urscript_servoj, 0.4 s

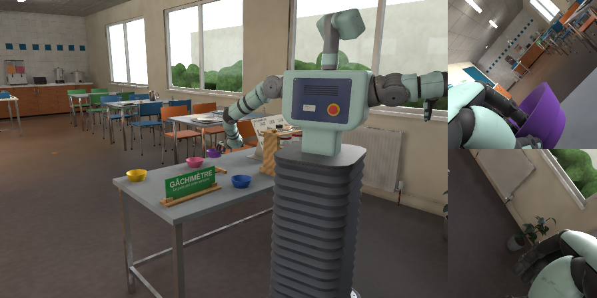R joints 34 97 -30 129 88 -71 73, 414 -339 372, 0 0 -100, 100 0 0, 26, tips 13 21 104, 18 59 105, 3 59 105. L joints 2 62 -30 59 2 -56 137, 304 757 72, 13 46 -88, -25 -84 -48, 1, tips 14 -30 104, 18 -44 105, 1 -44 105. Torso joints 342. Base. Camera -1361 -421 621, 80 55 -25, 57 -82 -1
servoj([0.5910, 1.6970, -0.5178, 2.2511, 1.5290, -1.2375, 1.2815]) # right
rq_move(174) # right
set_thumb([0.013, 0.021, 0.104]) # right
set_index([0.018, 0.059, 0.105]) # right
set_middle([0.003, 0.059, 0.105]) # right
servoj([0.0262, 1.0841, -0.5287, 1.0248, 0.0281, -0.9818, 2.3914]) # left
rq_move(252) # left
set_thumb([0.014, -0.030, 0.104]) # left
set_index([0.018, -0.044, 0.105]) # left
set_middle([0.001, -0.044, 0.105]) # left
set_torso([0.342])
set_base([0.000, 0.000, 0.0000])

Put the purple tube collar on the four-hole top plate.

servoj([0.5890, 1.6990, -0.5173, 2.2517, 1.5284, -1.2346, 1.2809]) # right
rq_move(173) # right
set_thumb([0.012, 0.020, 0.104]) # right
servoj([-0.0395, 1.1599, -0.4702, 1.1610, 0.1211, -1.0438, 2.3522]) # left
rq_move(255) # left
set_thumb([0.017, -0.061, 0.088]) # left
set_index([0.016, -0.025, 0.095]) # left
set_middle([0.004, -0.031, 0.097]) # left
set_base([0.000, 0.000, -0.0004])
